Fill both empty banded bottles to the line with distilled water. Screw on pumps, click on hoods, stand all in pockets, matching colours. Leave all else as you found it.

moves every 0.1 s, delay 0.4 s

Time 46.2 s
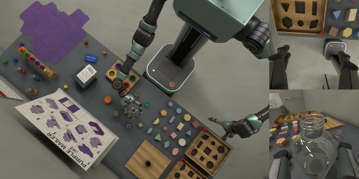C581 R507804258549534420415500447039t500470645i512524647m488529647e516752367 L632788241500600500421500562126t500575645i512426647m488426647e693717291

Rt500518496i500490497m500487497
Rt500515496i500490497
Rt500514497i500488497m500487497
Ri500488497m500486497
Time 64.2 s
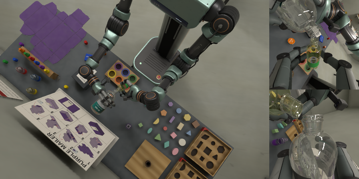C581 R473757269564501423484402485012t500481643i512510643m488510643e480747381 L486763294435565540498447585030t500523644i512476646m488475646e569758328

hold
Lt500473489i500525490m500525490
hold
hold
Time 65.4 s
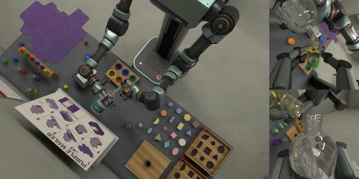C581 R473757270564501423484402485012t500481643i512510643m488510643e480747381 L486763294435565540498447585030t500523645i512476645m488476646e569758328

R501496501498500503500
R501496502498500503500
R502496502497500503500
R501496502497500503500
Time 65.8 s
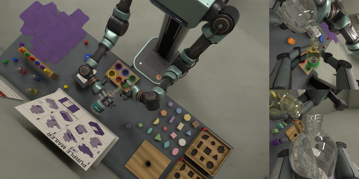C581 R473757269564501423485402486012t500481643i512510643m488510643e480747381 L486763294435565540498447585030t500523645i512476645m488476646e569758328

R501496502497500504500
R501496502497500504500
R502497502498500503500
R502498502498500502500
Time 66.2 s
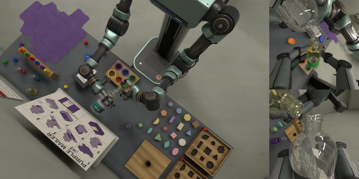C581 R473756270564500423488401490011t500481643i512510643m488510643e480748381 L486763294435565540498447585030t500523645i512476645m488476646e569758328

R502498502499500502500
R501498502499500502500
R501497502499500502500
R502498502498500502500
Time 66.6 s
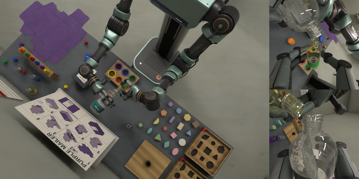C581 R474755270564500423492401492011t500481643i512510643m488510643e480748381 L486763294435565540498447585030t500523645i512476645m488476646e569758328

hold
R502498502499500502500
hold
hold
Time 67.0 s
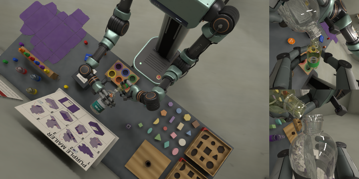C581 R474755270564500423494400495011t500481643i512510643m488510643e481748382 L486763294435565540498447585030t500523645i512476645m488476646e569758328

hold
hold
hold
hold
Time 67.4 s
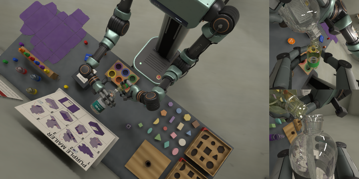C581 R474755270564500423495400496011t500481643i512510643m488510643e481749382 L486763294435565540498447585030t500523645i512476645m488476646e569758328

hold
hold
R500498501499500501500
hold
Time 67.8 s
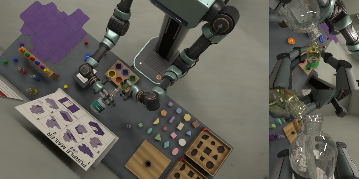C581 R474755270564500423495400496011t500481643i512510643m488510643e481749382 L486763294435565540498447585030t500523645i512476645m488476646e569758328

hold
hold
hold
hold
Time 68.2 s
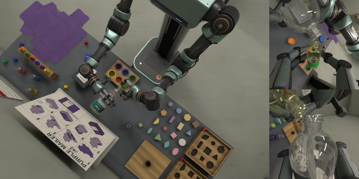C581 R474755270564500423496400496011t500481643i512510643m488510643e481748382 L486763294435565540498447585030t500523645i512476645m488476646e569758328

hold
hold
R502497501500500501500
R502497501500500502500
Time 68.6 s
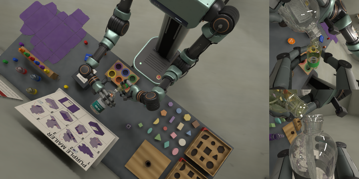C581 R474755270564500423496400496011t500481643i512510643m488510643e481748382 L486763294435565540498447585030t500523645i512476645m488476646e569758328

Lt500469485i500523492m500523492
R501498502
hold
hold
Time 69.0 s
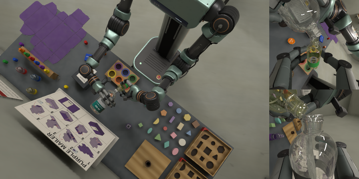C581 R474755270564500423496400497011t500481643i512510643m488510643e481748382 L486763294435565540498447585030t500523645i512476645m488476646e569758328

hold
hold
hold
R501498501499500501500
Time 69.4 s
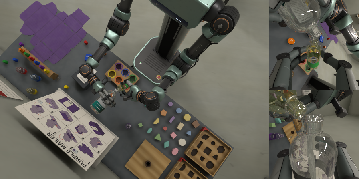C581 R474754270564501423497400496011t500481643i512510643m488510643e481749382 L486763294435565540498447585030t500523644i512476646m488475646e569758328

hold
R501498502499500501500
R501498502
hold
